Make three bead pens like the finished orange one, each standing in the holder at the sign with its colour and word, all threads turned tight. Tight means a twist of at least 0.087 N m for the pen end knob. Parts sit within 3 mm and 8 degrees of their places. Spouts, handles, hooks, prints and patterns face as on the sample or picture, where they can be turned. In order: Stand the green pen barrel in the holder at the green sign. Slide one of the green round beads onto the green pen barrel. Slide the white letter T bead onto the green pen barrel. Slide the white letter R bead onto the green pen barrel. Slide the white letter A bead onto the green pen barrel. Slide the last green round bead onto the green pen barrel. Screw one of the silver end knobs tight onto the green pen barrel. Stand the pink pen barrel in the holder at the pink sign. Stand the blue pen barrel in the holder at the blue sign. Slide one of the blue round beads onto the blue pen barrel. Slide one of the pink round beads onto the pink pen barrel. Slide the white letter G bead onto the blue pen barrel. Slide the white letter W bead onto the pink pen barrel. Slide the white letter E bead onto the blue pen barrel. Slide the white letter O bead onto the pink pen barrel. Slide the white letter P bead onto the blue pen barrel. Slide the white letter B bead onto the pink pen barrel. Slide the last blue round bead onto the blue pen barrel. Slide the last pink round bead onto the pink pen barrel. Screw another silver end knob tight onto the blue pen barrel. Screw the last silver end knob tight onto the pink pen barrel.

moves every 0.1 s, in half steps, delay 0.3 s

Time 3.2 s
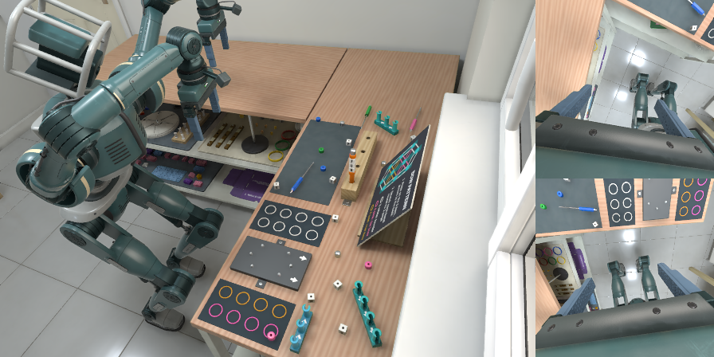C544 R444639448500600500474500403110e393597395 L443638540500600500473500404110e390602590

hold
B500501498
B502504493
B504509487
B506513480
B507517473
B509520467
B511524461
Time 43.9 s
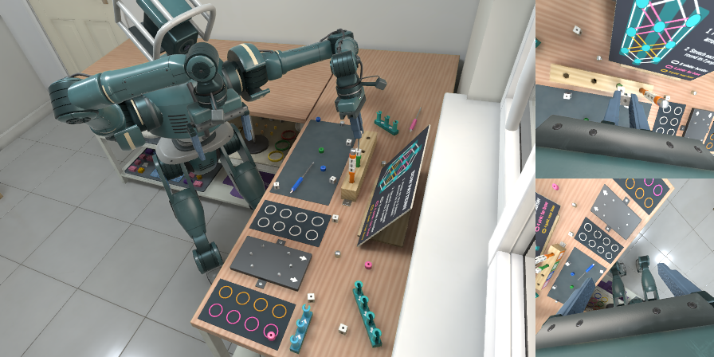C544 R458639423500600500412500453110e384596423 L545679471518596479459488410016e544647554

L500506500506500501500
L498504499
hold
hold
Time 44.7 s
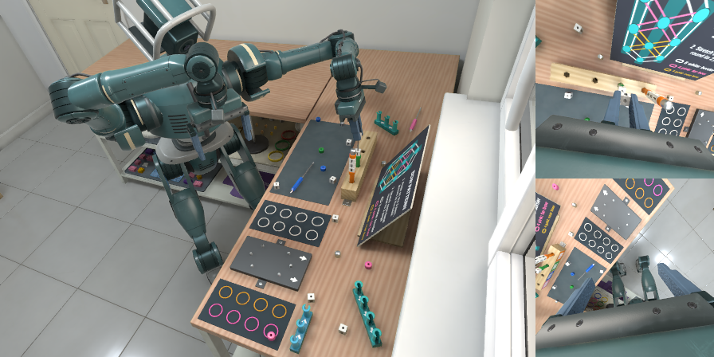C544 R458639423500600500412500453110e384596423 L544680471517597482459491409016e544647553

L502544496508500502500
L500538500
L500528500500500500514
L500514500
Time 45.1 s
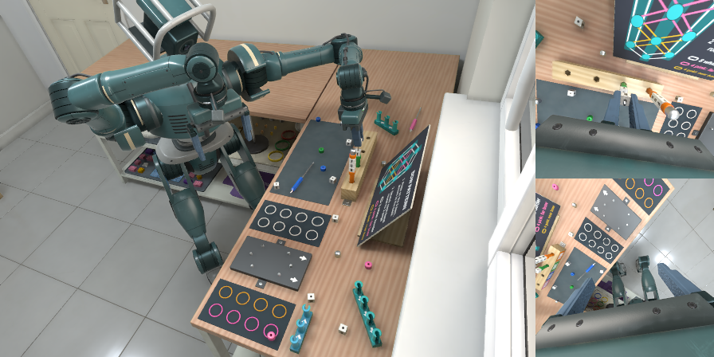C544 R458639423500600500412500453110e384596423 L545687470513599494459499409016e545648547

hold
L500500500
hold
hold
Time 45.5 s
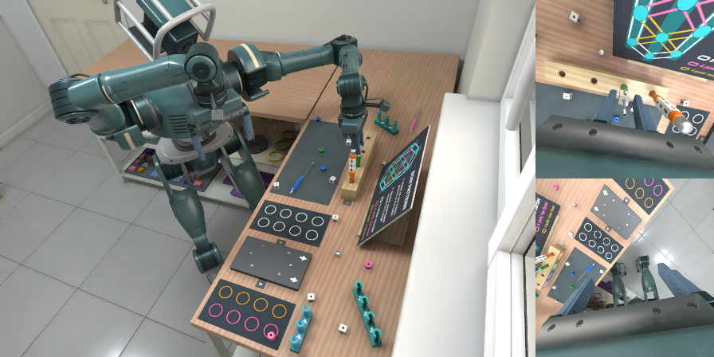C544 R458639423500600500412500453110e384596423 L545691470513599494459499409030e545649547

L500478500
L499454502501500503500
L496426498502498505500
L491414491502496505500
L476430460503494506500e506476436
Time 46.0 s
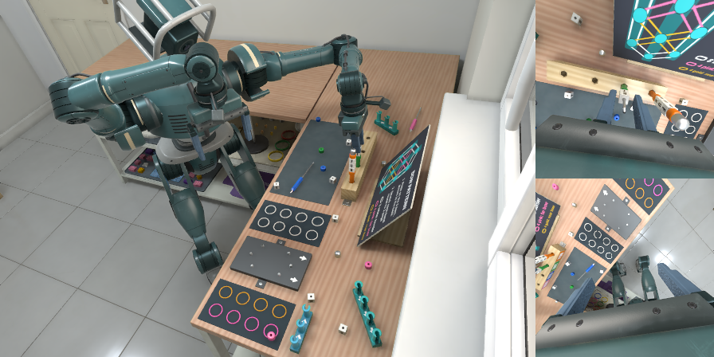C544 R458639423500600500412500453110e384596423 L545686470512599494459499409030e545648547

L463456429505494507500e505474408
L456482407504494509500e499480394
L453500403503494508500e492478399
L455516404502496505500e486480409
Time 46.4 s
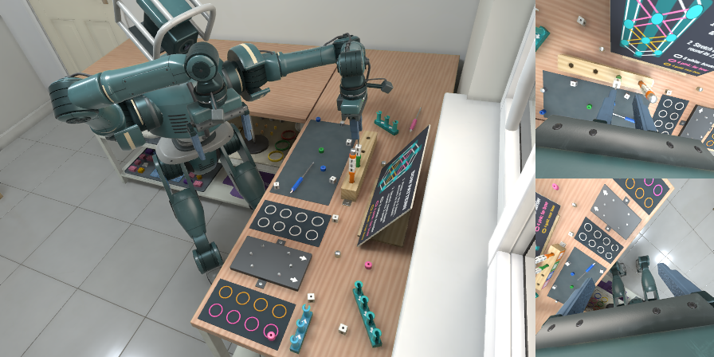C544 R458639423500600500412500453110e384597423 L540672462507600496463499407030e547644534

L457530410502496505500
L459552418500496504500
L464572431500498504500
L472588449
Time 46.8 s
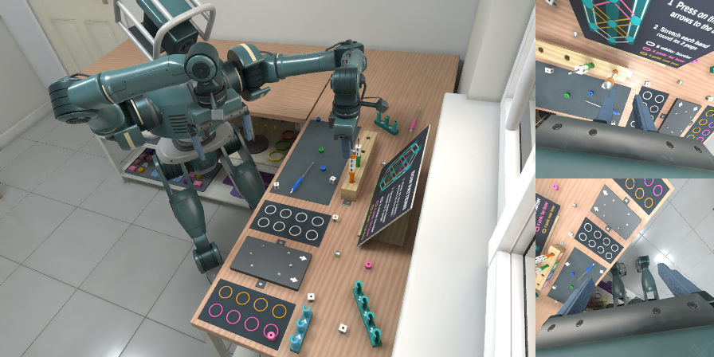C544 R458639423500600500412500453110e384596423 L530674442502600499466500406030e544640513

L479598467
L482602475
L485594481
L490572486e494526490
